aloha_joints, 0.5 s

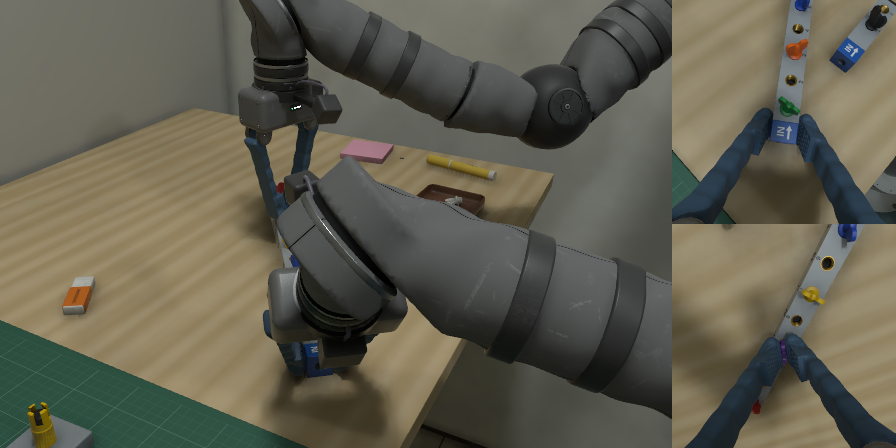R joints 46 -10 15 71 97 151 -22, 634 -236 848, 0 0 -100, 79 61 0, 4. L joints 45 13 -35 68 95 -101 -29, 624 24 820, 2 -59 -81, -100 -4 0, 24. Camera 686 507 1207, -14 -88 -46, -99 15 1
[0.791, 0.219, -0.611, 1.189, 1.662, -1.758, -0.501, 0.19, 0.805, -0.181, 0.258, 1.243, 1.697, 2.642, -0.382, 0.03]

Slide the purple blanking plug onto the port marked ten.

[0.791, 0.219, -0.611, 1.189, 1.662, -1.758, -0.500, 0.00, 0.799, -0.121, 0.169, 1.242, 1.754, 2.714, -1.033, 0.00]
